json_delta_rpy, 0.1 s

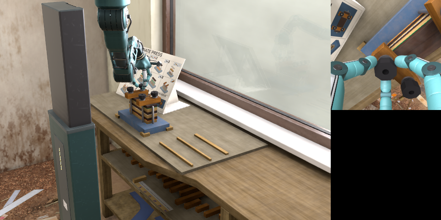R 405 396 200, 0 0 -100, -95 -30 0, 34, tips 0 -25 153, 22 13 153, -22 13 152. Base. Camera -607 -1534 926, 48 80 -37, 86 -51 0

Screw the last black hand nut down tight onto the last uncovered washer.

{"arm": {"position": {"x": 0.2, "y": 0.5, "z": 0.0}, "rotation": {"roll": 0.2, "pitch": 0.1, "yaw": 1.6}, "grip": 0.12, "thumb": {"thumb_x": 0.0, "thumb_y": -1.5, "thumb_z": 0.1}, "index": {"index_x": 3.7, "index_y": 2.2, "index_z": -0.6}, "middle": {"middle_x": 1.5, "middle_y": -0.8, "middle_z": 0.0}}}
